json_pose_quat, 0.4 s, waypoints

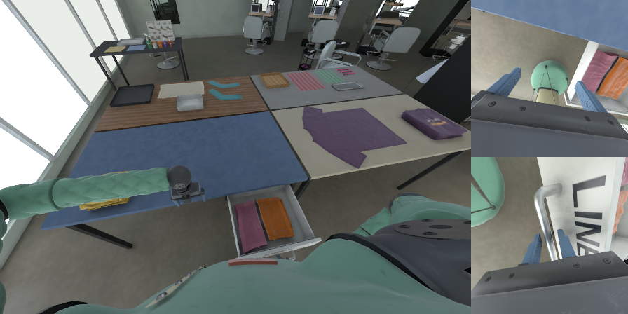R 187 -263 691, 57 0 -82, 82 0 57, 32. L 481 120 972, 0 0 -100, 0 -100 0, 108. Base. Head -12 50. Camera 134 -17 1671, 62 -13 -77, -21 -98 0
{"right": {"position": [0.187, -0.263, 0.691], "rotation": [0.211, 0.676, 0.674, 0.213], "gripper": 0.032}, "left": {"position": [0.481, 0.120, 0.972], "rotation": [0.000, 1.000, 0.000, 0.000], "gripper": 0.108}, "base": [0.000, 0.000, 0.000], "head": [-0.211, 0.874]}

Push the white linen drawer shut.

{"right": {"rotation": [0.212, 0.675, 0.674, 0.212], "gripper": 0.011}, "left": {"position": [0.481, 0.119, 0.972]}}
